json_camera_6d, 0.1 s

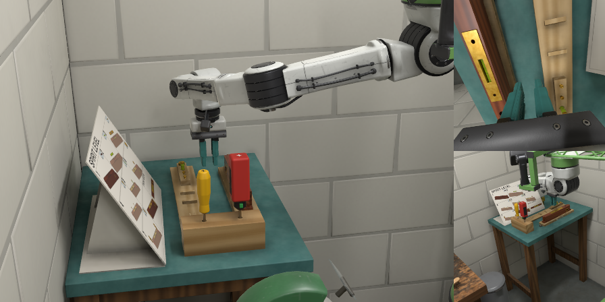R -49 27 1802, 3 94 35, -99 8 -13, 21. Base. Camera 1549, -3 -94 -35
{"arm": {"position": [-0.049, 0.027, 1.802], "rotation": [0.151, 0.341, -0.928, -0.988, 0.076, -0.132], "gripper": 0.021}, "base": [0.000, 0.000, 0.000]}

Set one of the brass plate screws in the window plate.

{"arm": {"position": [-0.093, 0.030, 1.820], "rotation": [0.151, 0.344, -0.927, -0.988, 0.072, -0.134], "gripper": 0.021}, "base": [0.000, 0.000, 0.000]}
